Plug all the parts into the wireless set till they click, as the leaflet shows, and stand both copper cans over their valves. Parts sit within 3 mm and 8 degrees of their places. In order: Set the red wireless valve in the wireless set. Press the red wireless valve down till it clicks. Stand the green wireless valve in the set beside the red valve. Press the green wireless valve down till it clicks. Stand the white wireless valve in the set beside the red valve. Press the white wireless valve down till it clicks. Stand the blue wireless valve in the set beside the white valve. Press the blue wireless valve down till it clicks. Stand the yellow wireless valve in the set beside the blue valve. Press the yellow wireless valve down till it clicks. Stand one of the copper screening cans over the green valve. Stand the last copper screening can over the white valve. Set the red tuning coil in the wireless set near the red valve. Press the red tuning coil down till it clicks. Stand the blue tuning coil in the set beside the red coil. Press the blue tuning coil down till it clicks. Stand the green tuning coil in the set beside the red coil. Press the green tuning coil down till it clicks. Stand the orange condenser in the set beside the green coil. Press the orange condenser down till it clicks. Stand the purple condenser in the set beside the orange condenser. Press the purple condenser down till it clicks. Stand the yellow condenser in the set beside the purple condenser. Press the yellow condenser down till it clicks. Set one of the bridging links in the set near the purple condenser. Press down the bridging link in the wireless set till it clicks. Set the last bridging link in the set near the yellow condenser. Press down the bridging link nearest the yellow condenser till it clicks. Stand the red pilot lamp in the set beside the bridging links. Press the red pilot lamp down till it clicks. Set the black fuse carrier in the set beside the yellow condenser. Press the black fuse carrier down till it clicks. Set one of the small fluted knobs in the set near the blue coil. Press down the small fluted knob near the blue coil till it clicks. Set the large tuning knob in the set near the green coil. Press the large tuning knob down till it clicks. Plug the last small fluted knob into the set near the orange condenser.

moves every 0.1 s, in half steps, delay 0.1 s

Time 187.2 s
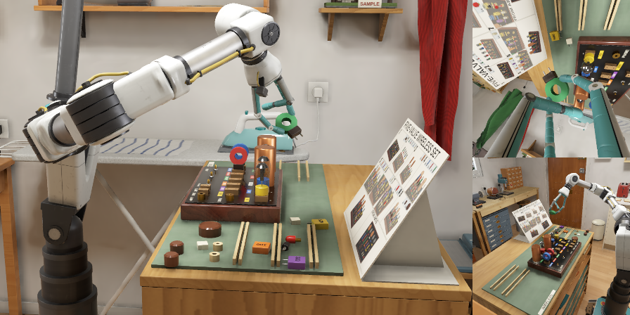C514 R530565613542575550424499565062t500554654i527510704m472511705e439546523

R422508652552522531500e508512501
R425514653549520534500
R425520653547518535500
R427526651546516533500
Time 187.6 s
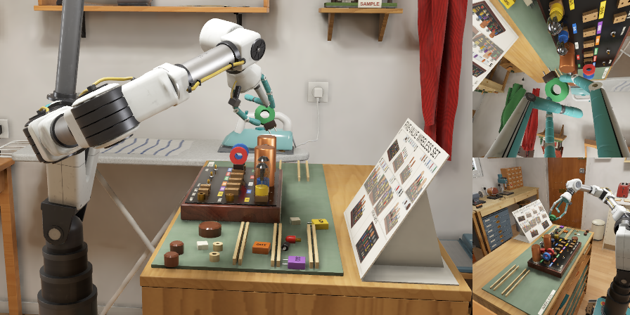C514 R519566638538565566435468569062t500554654i527510704m472511705e441548523

R429536647543514533500
R434546634538510529500
R443558615533508528500
R460580581528506525500
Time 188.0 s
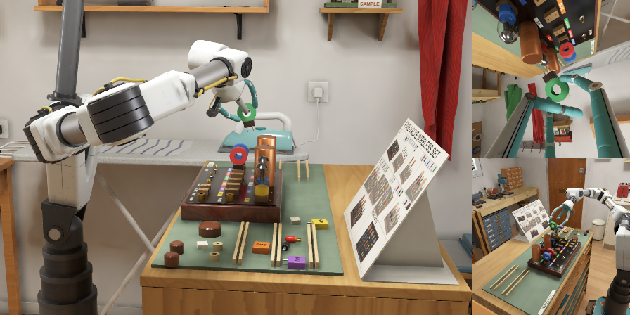C514 R507571662533554577449441563062t500554654i527510704m472511705e448548528

R475600548525504521500e516556496
R487620519522504521500e508580487
R494628505521504519500
R497614502515502514500
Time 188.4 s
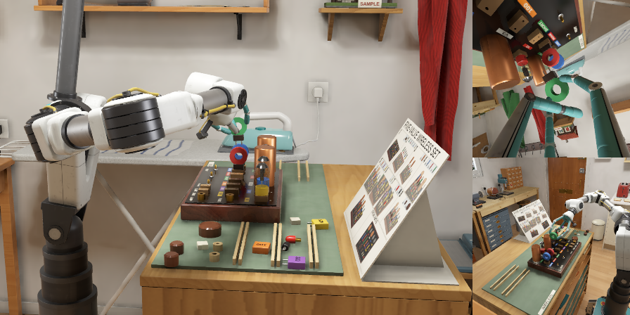C514 R502585673529546584460427555062t500554654i527510704m472511705e452554529

R497590502
R497552502
R497524502
hold
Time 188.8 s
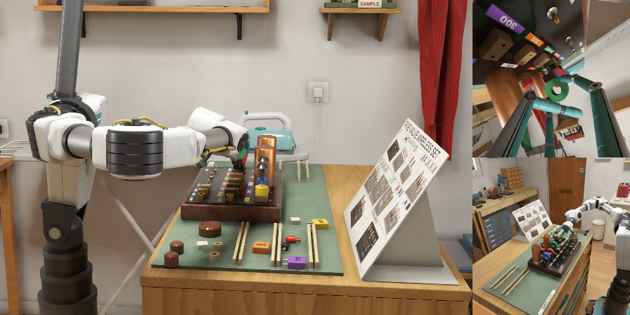C514 R502601673527542586465421550062t500554654i527510704m472511705e453565527

hold
hold
hold
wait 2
R498502504501500502500
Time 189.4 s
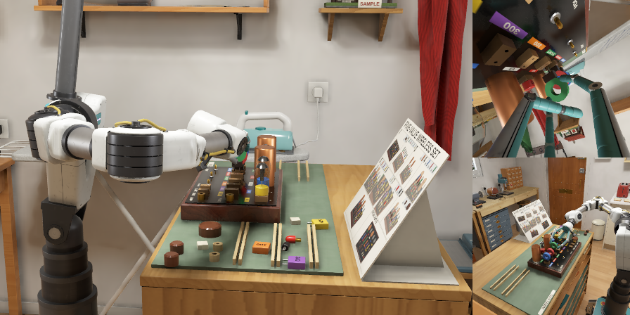C514 R502602673527542586465421550062t500554654i527510704m472511705e453566527

R498504504501498502500
R498506504
R498506504
R498506504
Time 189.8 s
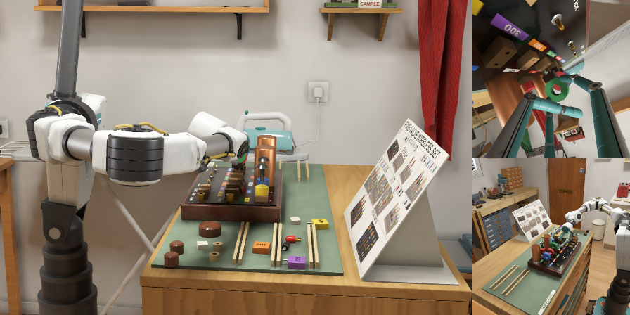C514 R502603673526542587465420549062t500554654i527510704m472511705e453567527

R497506502
R497508502
R497508502
R498508504
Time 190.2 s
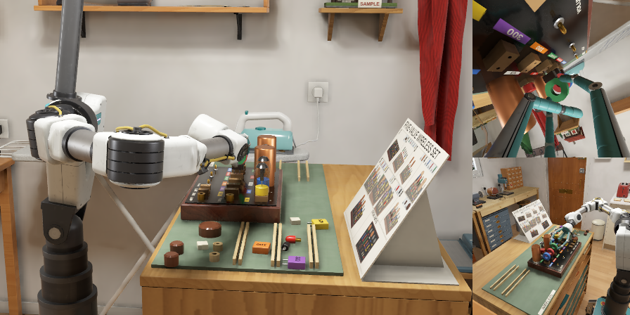C514 R502605673526542587465420549062t500554654i527510704m472511705e453568527

R498506504
R498506504
R497506502
R497508502
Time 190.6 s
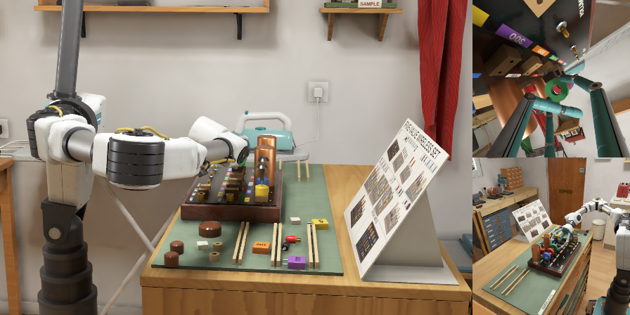C514 R502606673526542587465420549062t500554654i527510704m472511705e453569527

R497508502
R498506504
R498506504
R498508504
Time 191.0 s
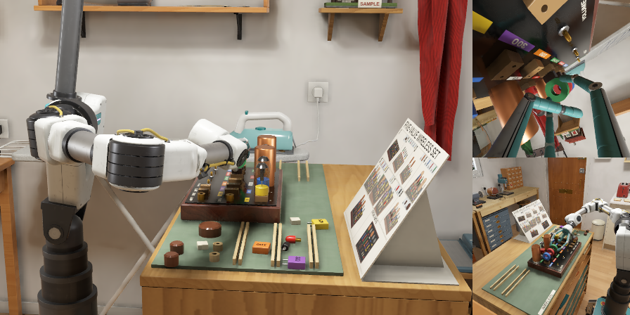C514 R502607673526542587465420549062t500554654i527511704m472511705e453570527

R498508504500500500500
R498508504
R498496504
hold
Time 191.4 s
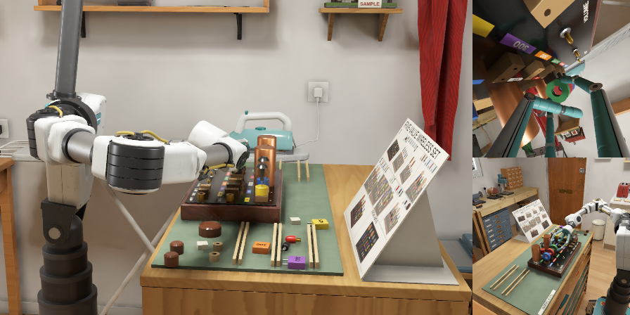C514 R502608673526541587465420549063t500554654i526513704m471513705e453571527

hold
hold
hold
hold
Ri516510500m486508500
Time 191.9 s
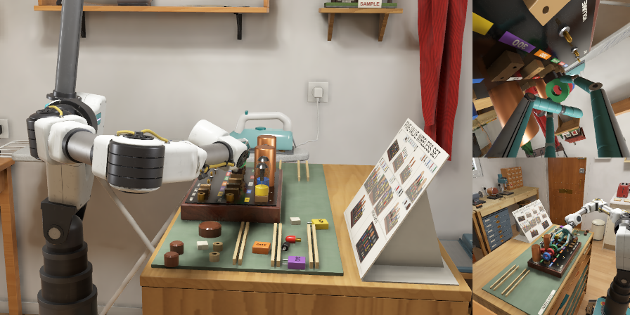C514 R502608673526542587465420549063t500554654i527512704m471513705e453571527

Ri522513499m479512499
Ri523514499m476513499
Ri509505497m492506497
Ri494498497m507499497
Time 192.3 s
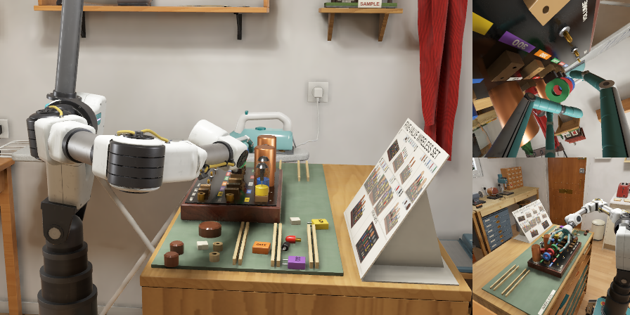C514 R502608673526542587465420549095t500554654i548525704m450524704e453570527

Ri490496497m511497497
Ri492497498m508497497
Ri496499499m505498498
hold
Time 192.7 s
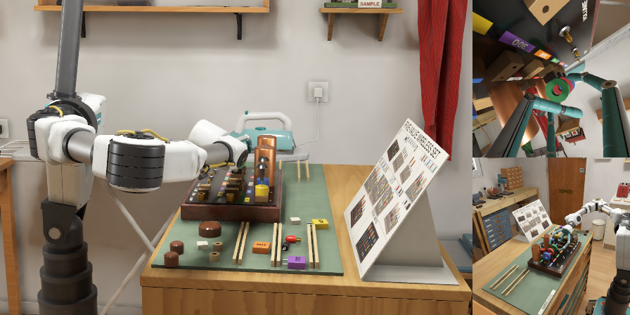C514 R502608673526542587465420549080t500554654i538521700m462521700e453570527

hold
hold
hold
R495500504
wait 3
R496486498493500500500
R494472495486500501500
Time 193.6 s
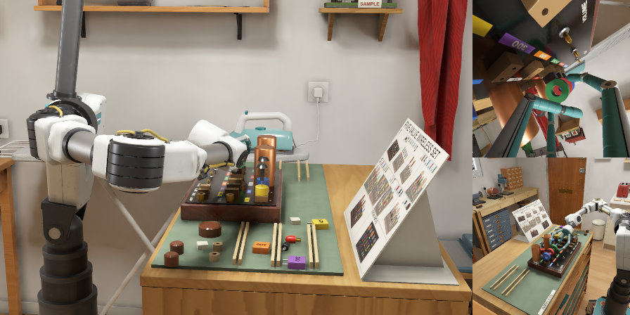C514 R502608673526542587465420549079t500554654i537521700m463521700e453570527

R491456491468500503500
R489448491449500505500
R486440495433502506500
R480438500421502507500
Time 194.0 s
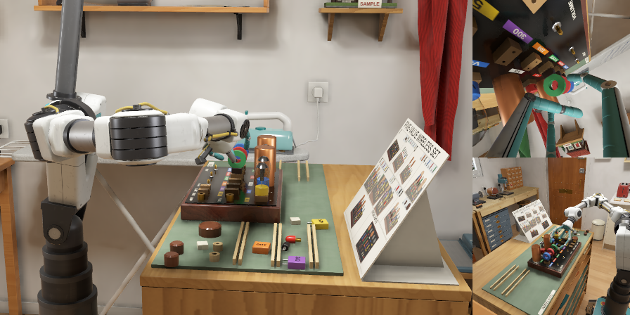C514 R501602671525557578466430562079t500554654i537521700m463521700e454558530

R476440508415502509500
R472446515414500510500
R472460520421500510500
R474474522433498509500e519394646
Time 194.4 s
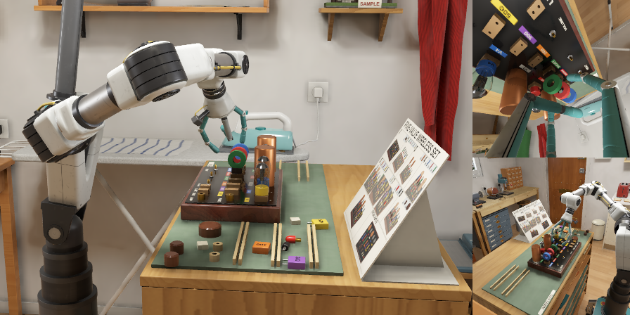C514 R497595670521587545469462587079t500554654i537521700m463521700e461530549

R482494516450498506500
R489510508466498505500
R497514502482500503500
hold
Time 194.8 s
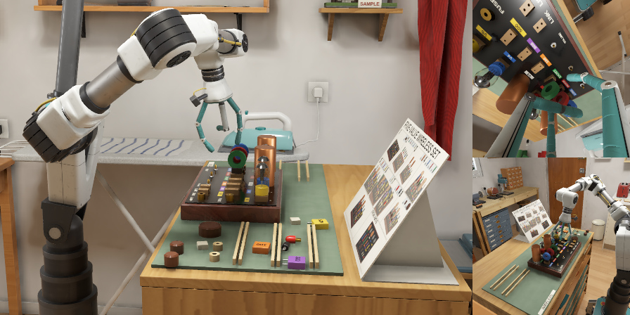C514 R494595670517597520469486594079t500554654i537521700m463521700e463516569

hold
hold
hold
hold
R497504502
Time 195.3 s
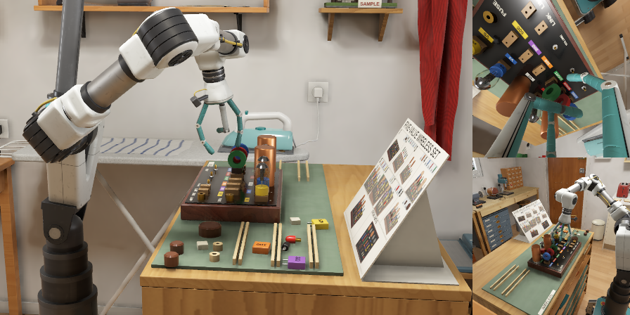C514 R495596670516597518470488595079t500554654i537521700m463521700e464516571

R497508502
R497510502
R497510502
R497510502
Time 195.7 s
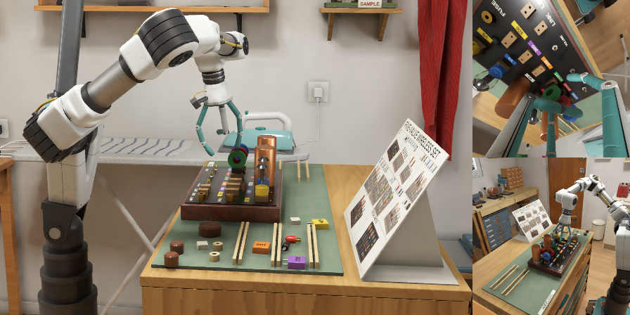C514 R494598670516597518470488595079t500554654i537521700m463521700e464516571

R498512501
R498514501
R498516501m500500499
R498518501m502500500
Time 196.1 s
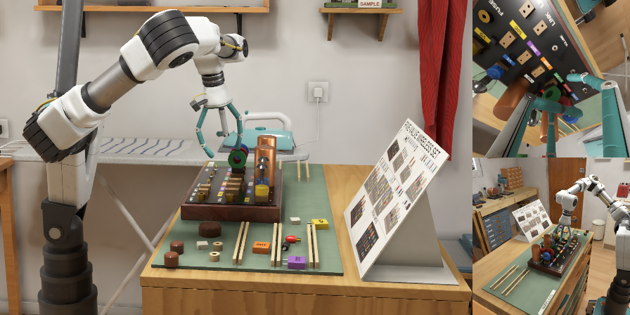C514 R494599670517597518470487594081t500554654i537521700m462522699e465517571

R498522501m504499500
R498524501m507496502
R498526501m511493503
Rm513491504
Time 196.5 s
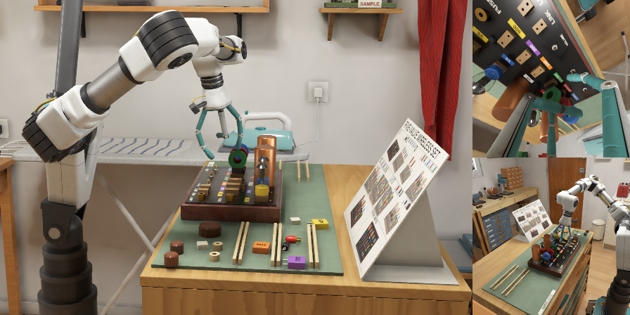C514 R494600670518596520470486594081t500554654i537521700m461523698e465517570

Rm512493505
Rm512494505
Rm512495504
Rm511497503
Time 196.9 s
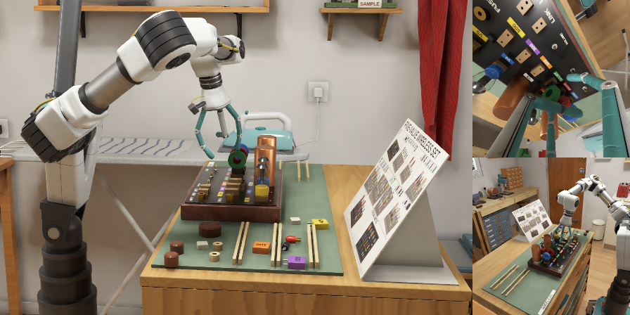C514 R494599670520596522469485594079t500554654i537521700m464520701e464517569

Rm510498501
R498520501m510499500
R498500501m509500498
R498470501489498508500m508501498
R497432502490494507500m506501497
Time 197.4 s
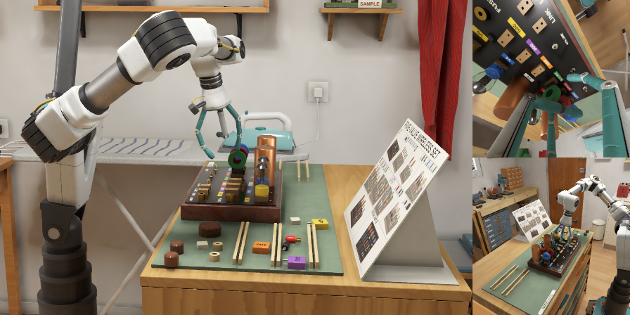C514 R495599670519596521470485594079t500554654i537521700m464521700e464517570

R497406500491490504500m500500498
R499404491494488502500m494500500
R505424469493484500500m493500502
R514450438493482500500
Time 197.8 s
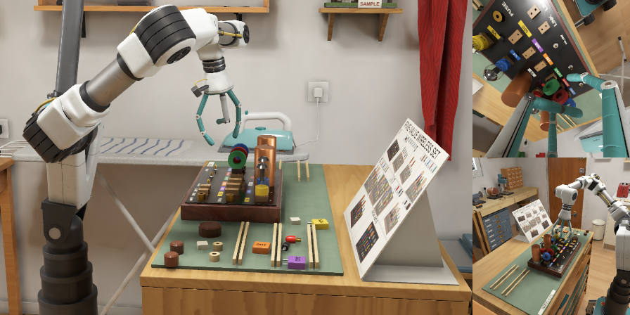C514 R495588670516597517466489593077t500554654i537521700m469521698e463514571

R523468405493478500500
R530480375490472500500e473532408
R535488354488468501500e467540400
R537492345488462501500e466546401
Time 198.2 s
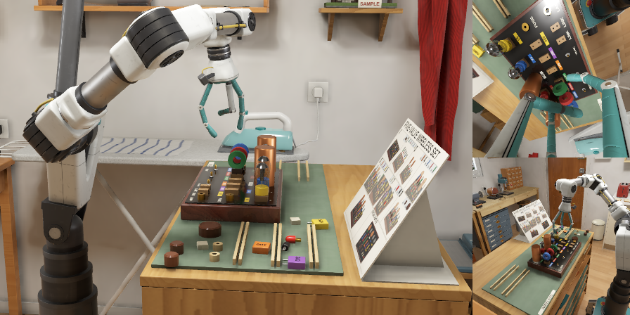C514 R498581656514598515455492589079t500554654i537521700m464522699e459516561

R537494343487460502500e464550405
R539496342487458502500e464552413
R539498342487458502500e464550423
R539500342487456502500e464548430
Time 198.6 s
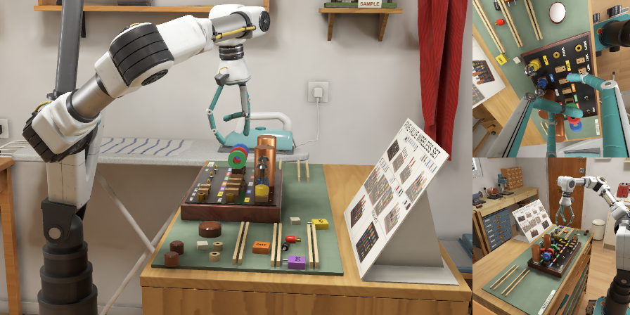C514 R504580630510599512437497578079t500554654i537521700m464522699e453524546

R540504340487456502500e464546437
R539508342487456502500e465542444
R539516342488456504500
R537522343488456504500
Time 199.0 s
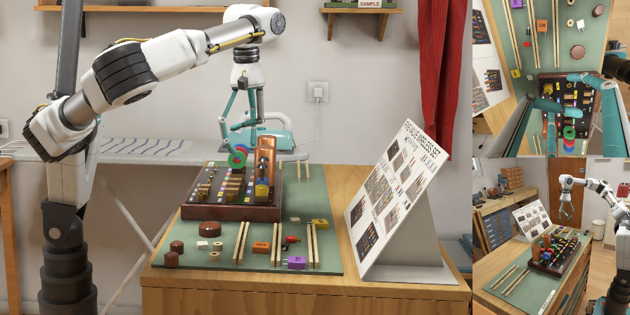C514 R510581604507599508420501560079t500554654i537521700m464522699e447531535

R535536354490460503500
R531550372491464504500
R524570404492470503500
R514590441492472503500e491540477
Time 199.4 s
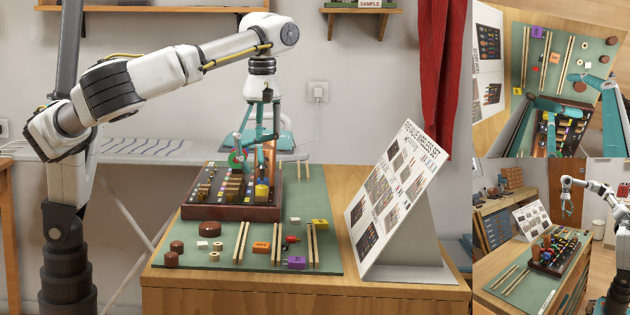C514 R516587579503600504408501540079t500554654i537521700m464522699e443538528

R506608471494476502500
R500620490494476502500
R499616498496480501500
R500598503
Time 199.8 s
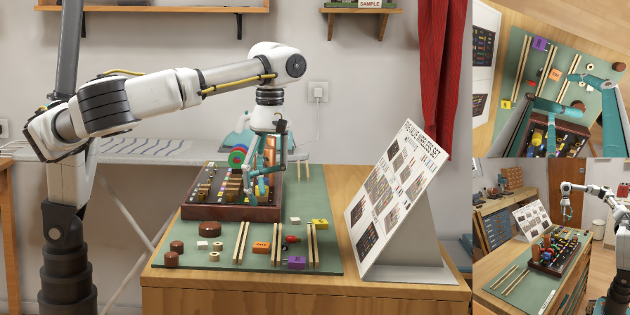C514 R518603571501600501404500526079t500554654i537521700m464522699e442545525

R498566504498494501500
R498534504
hold
hold
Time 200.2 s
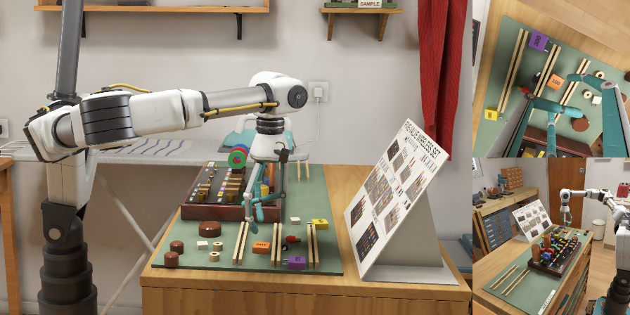C514 R518616571500600500402500521079t500554654i537521700m464522699e443550524

hold
hold
Ri492496499m508495500
hold
Rm506496500
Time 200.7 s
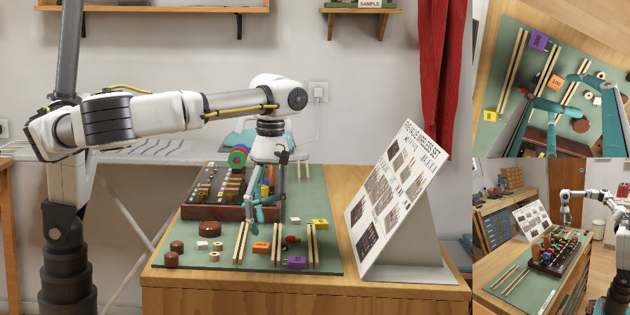C514 R518617571500600500402500521074t500554654i533519700m467519699e443550524

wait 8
R498498501
hold
hold
R498504501
R498512501
R497524500
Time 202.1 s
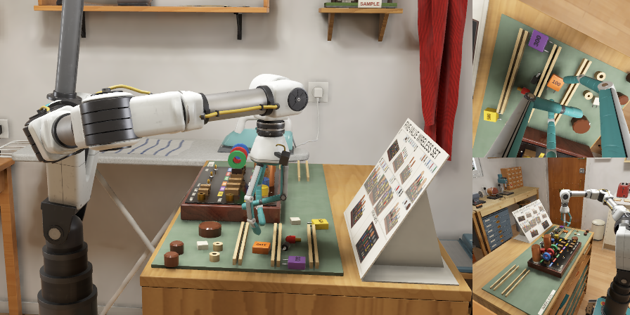C514 R518617570500600500402500521068t500554654i530517699m471517699e443550524

R497534500
R498540501502500499500e498514494
R498540501
R498536501
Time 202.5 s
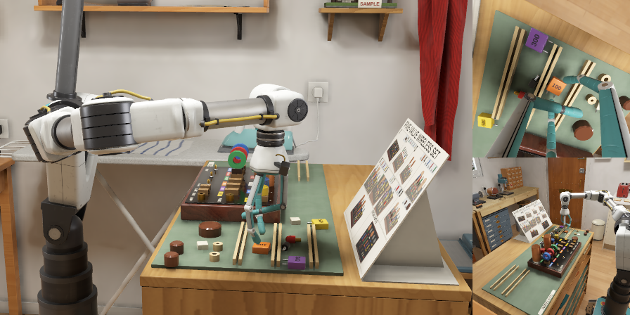C514 R518623570500600500402500521068t500554654i530517699m471517699e443552523

R498528501
hold
R498506504
hold
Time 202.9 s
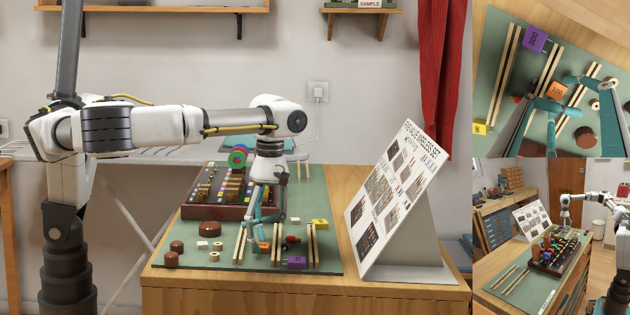C514 R518628570500600500402500521068t500554654i530517699m471517699e443554522

hold
R498498501
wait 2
Ri489494500m510494500
Ri484491502m516491501
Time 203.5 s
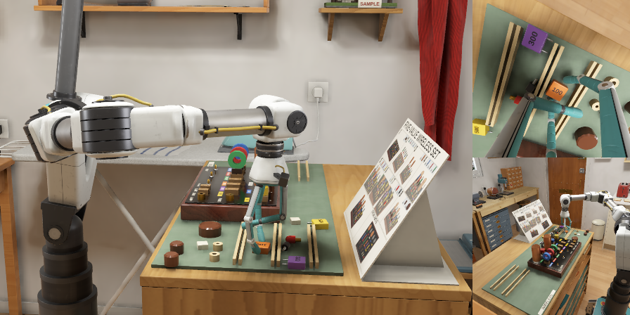C514 R518628570500600500402500521068t500554654i529517699m471517699e443554522

Ri484491501m516491501
Ri484491500m516491500
Ri480490498m519491499
R501500502i479491497m521492497
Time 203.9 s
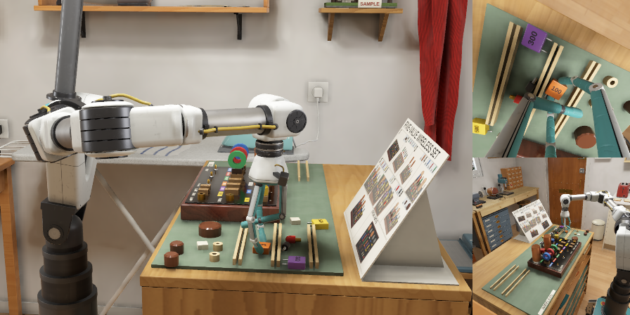C514 R518628570500600500402500521055t500554654i522510703m478510703e443554522

Ri479493496
Rm521494495
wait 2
R498486501
R495466504499498498500
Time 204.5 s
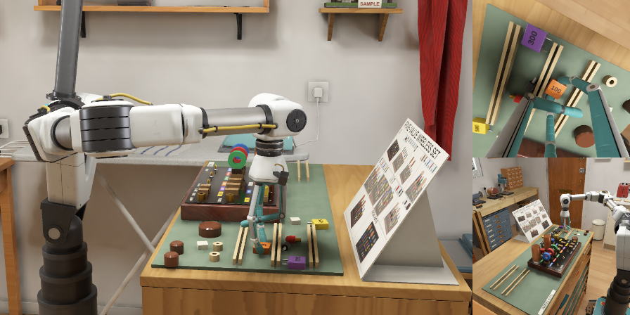C514 R518627570500600500402500521054t500554654i522509704m479509704e443554522

R489434505500494500500
R486406508500490500500
R488402511500488500500
R498412518500486500500
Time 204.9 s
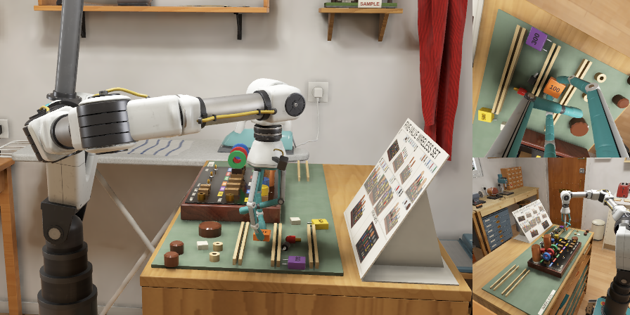C514 R517617571500600500402500517053t500554654i522506704m478508704e442551523

R514434539500484500500e526472526
R532450565501482502500e546472540
R552466596503478500500e569470561
R564476619503474500500
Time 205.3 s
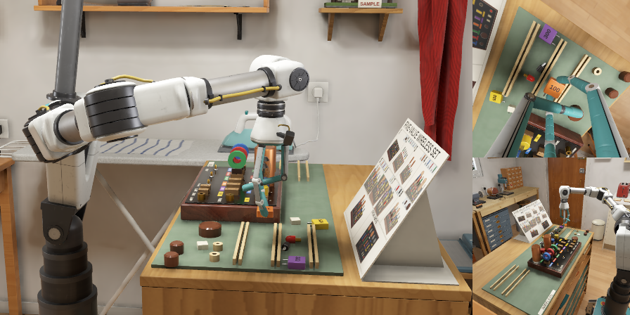C514 R520607577500600501400500508053t500554654i522506704m478508704e445546526

R571486633503470500500
R575490641502468499500
R576496643503466498500
R576498643503466498500
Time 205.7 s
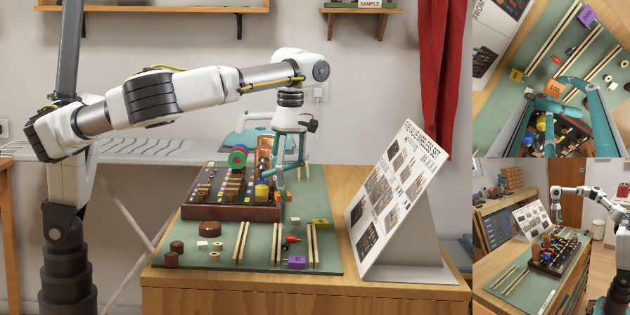C514 R532605598499600502400499492053t500554654i522506704m478508704e460542541

R576500643504466499500
R575502641504468499500
R570506635503472498500
R562510620503476498500
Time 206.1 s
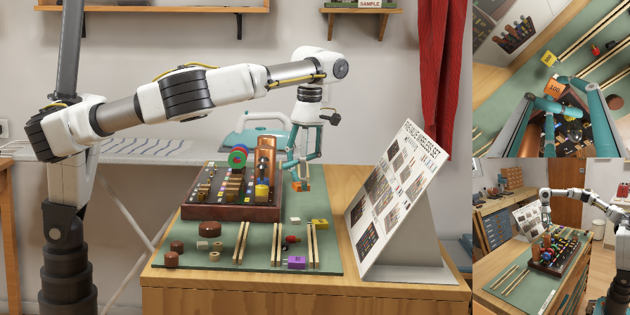C514 R544605620498600504404499473053t500554654i522506704m478508704e474543560

R549520595502480496500
R535530569502484496500
R518552539502488499500e516528533
R507570520502488499500
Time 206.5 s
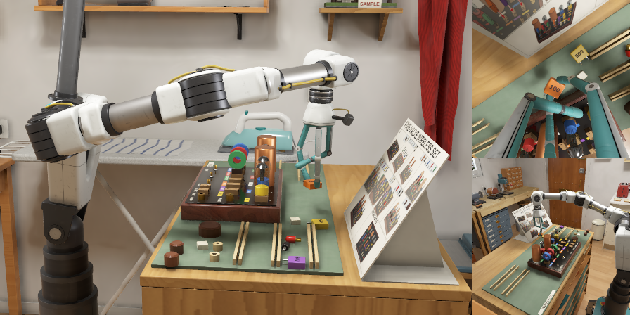C514 R553609635498600505407500463053t500554654i522506704m478508704e482546577

R500574507
R498566504
R498542501
hold
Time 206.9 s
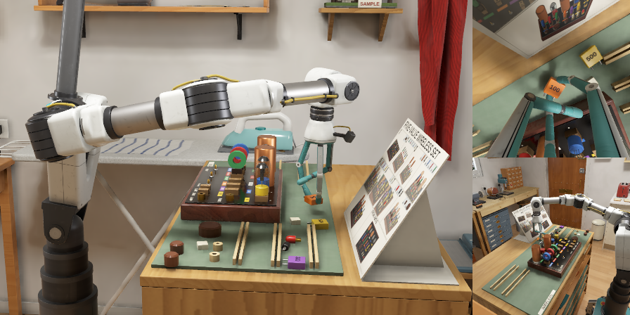C514 R553620637498600505409501459053t500554654i522506704m478508704e484551578

hold
hold
hold
R497500502
R496504501
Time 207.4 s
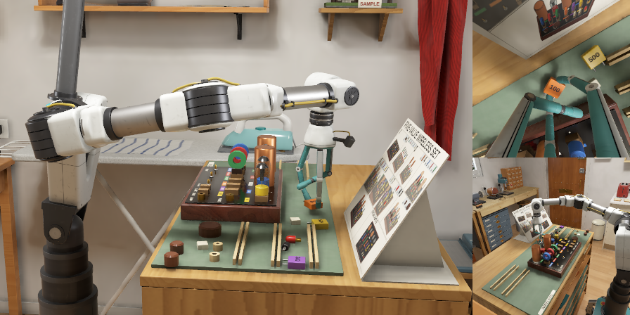C514 R553622637498600505409501459053t500554654i522506704m478508704e484552578

R496508501502502499500
R494512499
R496514501501504502500
R496516501501504502500
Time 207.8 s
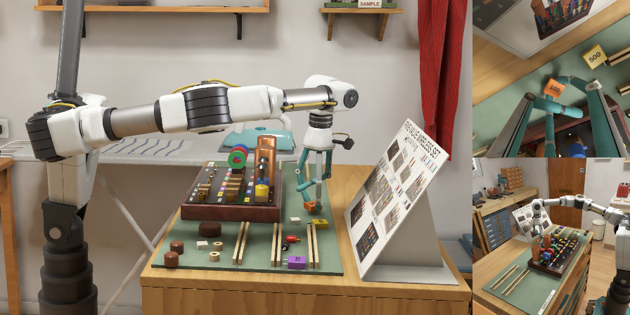C514 R553624636499600506409501459053t500554654i522506704m478508704e484553576

R497514502
R497510502
hold
hold
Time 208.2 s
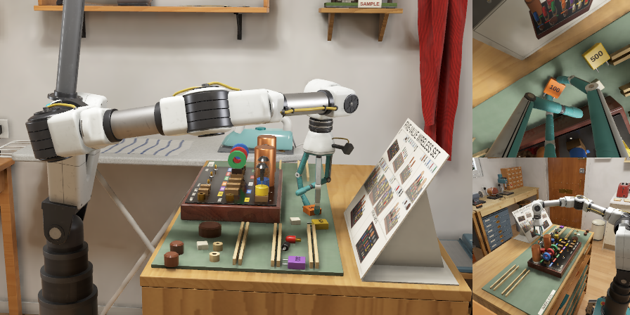C514 R553626636498600507408501461053t500554654i522506704m478508704e484554576

hold
Ri509505500m490506500
Ri517510500m483510500
Ri520511499m480511499
Ri511508498m489507498
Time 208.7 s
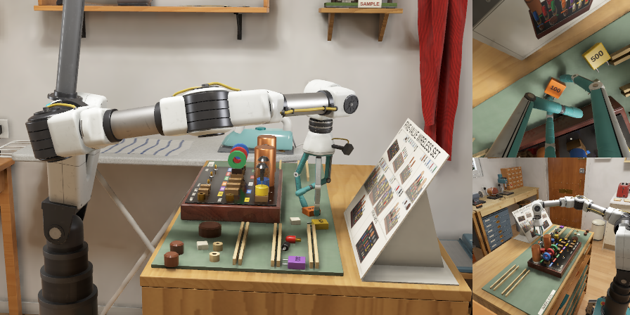C514 R553626636498600507408501461069t500554654i532513704m467514705e484554576

Ri496502497m503501497
Ri490499497m510498497
hold
Ri496499498m505499498
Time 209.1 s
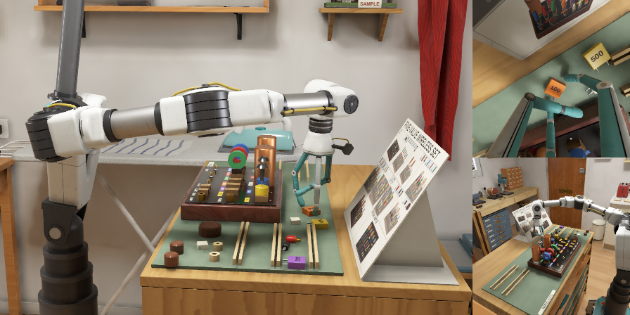C514 R553626636498600507408501461071t500554654i532517701m468517701e484554576

Ri498500499
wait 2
R498486501500494500500
R497472500503486500500
R499464498510466500500
